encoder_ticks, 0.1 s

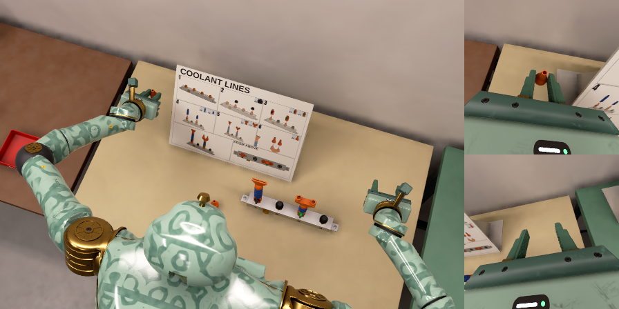R joints 25 81 -43 125 41 -52 -104, 475 -379 240, 77 2 -64, 3 -100 0, 53. L joints 64 58 -91 87 29 -32 -102, 596 370 132, 77 -4 -64, -6 -100 -1, 24. Torso joints 434. Base. Camera -109 -152 1663, 36 13 -93, 32 -95 -1
2337,2973,1564,3465,2518,1454,863,53,2775,2707,1012,3033,2374,1683,889,24,434,0,0,2048

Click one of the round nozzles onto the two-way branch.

2337,2974,1564,3465,2519,1453,863,53,2893,2759,956,3114,2527,1664,775,0,434,0,0,2048
